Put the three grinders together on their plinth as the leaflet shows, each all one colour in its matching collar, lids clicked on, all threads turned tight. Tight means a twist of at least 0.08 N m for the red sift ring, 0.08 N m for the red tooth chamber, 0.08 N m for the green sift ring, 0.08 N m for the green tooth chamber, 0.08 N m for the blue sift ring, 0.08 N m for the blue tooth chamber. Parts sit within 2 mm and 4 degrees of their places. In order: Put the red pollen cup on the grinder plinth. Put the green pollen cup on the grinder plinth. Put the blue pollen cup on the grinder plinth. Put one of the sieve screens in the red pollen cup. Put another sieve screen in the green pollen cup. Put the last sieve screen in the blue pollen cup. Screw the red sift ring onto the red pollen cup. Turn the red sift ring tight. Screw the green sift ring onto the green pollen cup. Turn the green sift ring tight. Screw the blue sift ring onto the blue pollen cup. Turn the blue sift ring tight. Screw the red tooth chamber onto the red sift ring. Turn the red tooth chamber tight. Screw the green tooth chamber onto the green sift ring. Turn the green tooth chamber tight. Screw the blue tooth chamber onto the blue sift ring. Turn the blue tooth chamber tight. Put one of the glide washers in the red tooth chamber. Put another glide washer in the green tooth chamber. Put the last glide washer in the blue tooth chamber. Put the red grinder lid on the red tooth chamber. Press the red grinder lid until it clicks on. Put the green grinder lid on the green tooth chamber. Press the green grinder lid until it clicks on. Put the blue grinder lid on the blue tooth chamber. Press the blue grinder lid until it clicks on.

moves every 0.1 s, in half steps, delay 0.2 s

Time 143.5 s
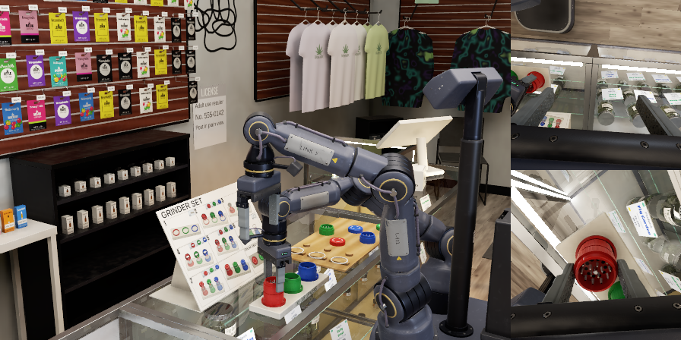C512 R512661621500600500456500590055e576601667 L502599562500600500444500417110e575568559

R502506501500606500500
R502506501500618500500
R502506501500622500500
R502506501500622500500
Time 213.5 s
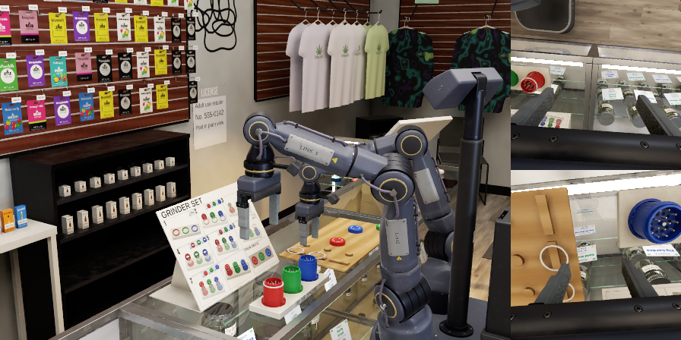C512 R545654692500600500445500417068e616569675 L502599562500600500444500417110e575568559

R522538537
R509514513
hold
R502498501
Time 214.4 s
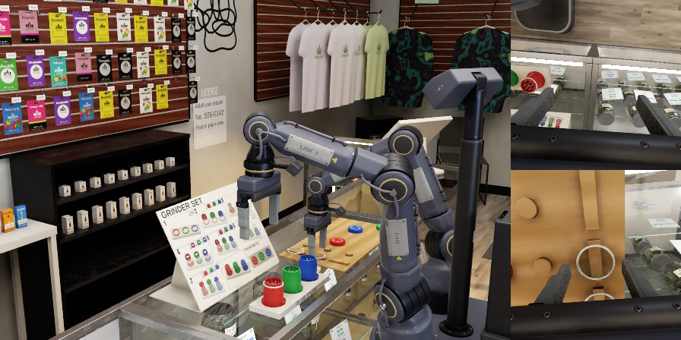C512 R552669709500600500445500417068e615571682 L502599562500600500444500417110e575568559

R502514501
R503514499
R503512499
hold
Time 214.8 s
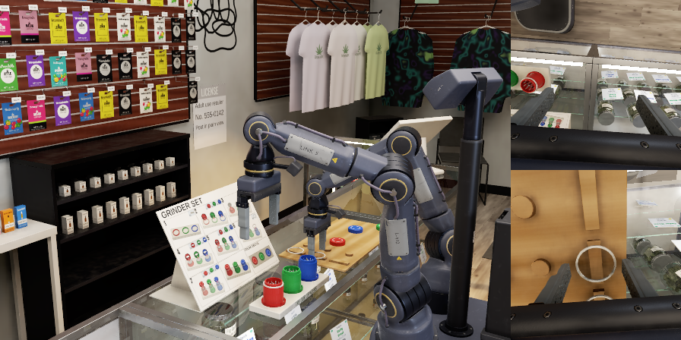C512 R552671709500600500445500417068e613571682 L502599562500600500444500417110e575568559

hold
hold
R503498499500500500486
hold
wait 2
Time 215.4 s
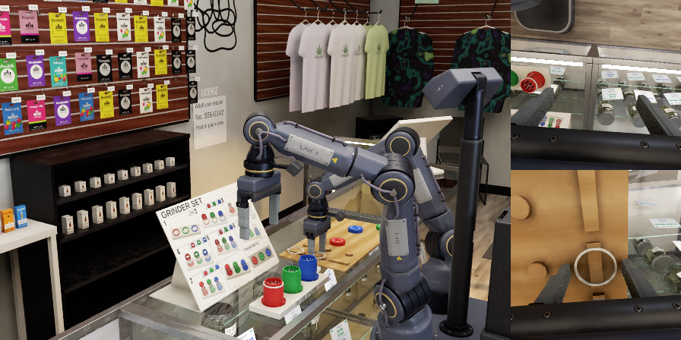C512 R552673709500600500445500417068e613572682 L502599562500600500444500417110e575568559

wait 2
R504498502
R504490502
R503476499
R499444493
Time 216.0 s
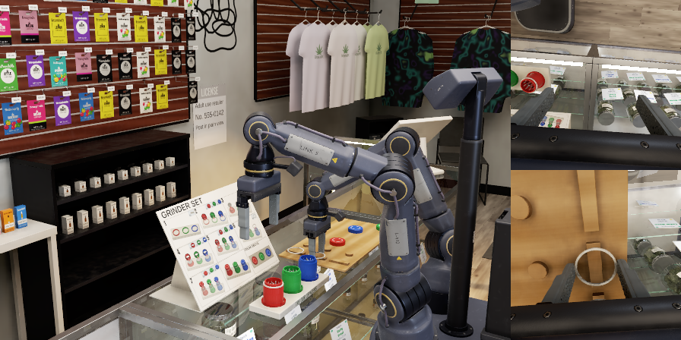C512 R552673709500600500445500417056e613572682 L502599562500600500444500417110e575568559

R495420484e529486483
R485410454
R471416419
R459442388
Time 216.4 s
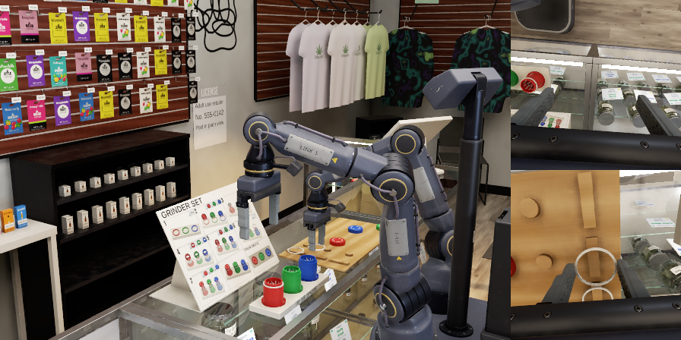C512 R551663707500600500445500417056e617570681 L502599562500600500444500417110e575568559

R453472374
R450492366
R449498365
R451500369e459520435
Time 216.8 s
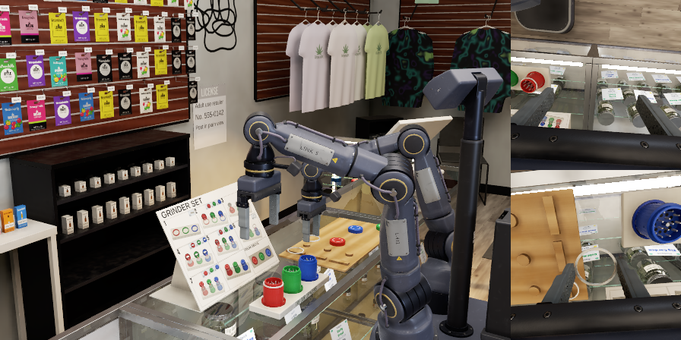C512 R543650687500600500445501417056e617569672 L502599562500600500444500417110e575568559

R450502370
R454508377
R460512391
R475510425
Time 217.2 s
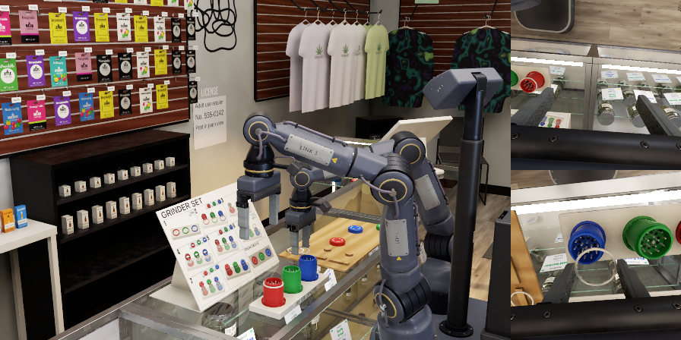C512 R532651659501600501445501417056e608573659 L502599562500600500444500417110e575568559

R486506457
R496502485
hold
hold
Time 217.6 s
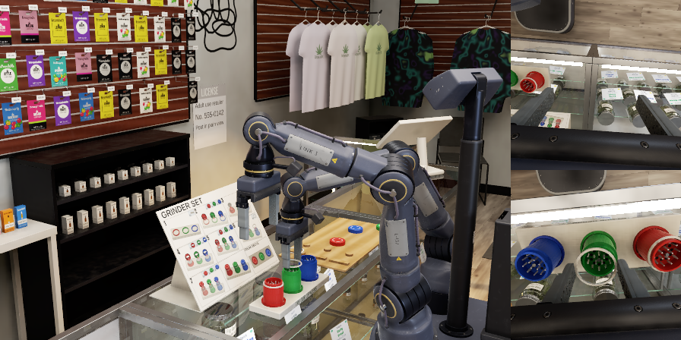C512 R526653642501600501445501417056e602578651 L502599562500600500444500417110e575568559

R502498501
R502500501
R502504501
R502510501
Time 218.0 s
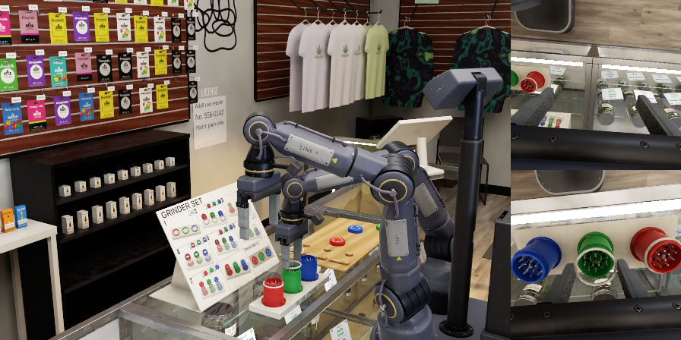C512 R526653642500600500445500417056e602578651 L502599562500600500444500417110e575568559

R502514501
R504514502
R504512502
R504512502
